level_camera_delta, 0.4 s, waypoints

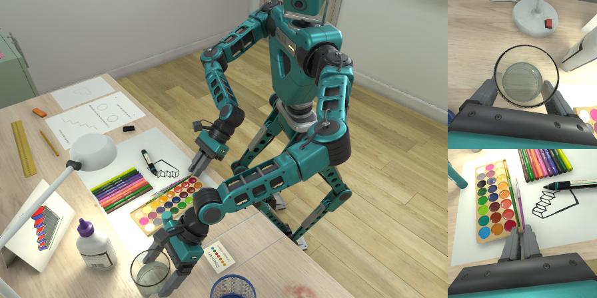R -91 731 694, -55 72 -42, -60 0 80, 12. L -149 699 340, -57 74 -35, -53 0 85, 81. Camera 751, 0 68 74, 100 0 0

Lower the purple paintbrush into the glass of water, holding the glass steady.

R499500501500499500495 L500501500500500500486
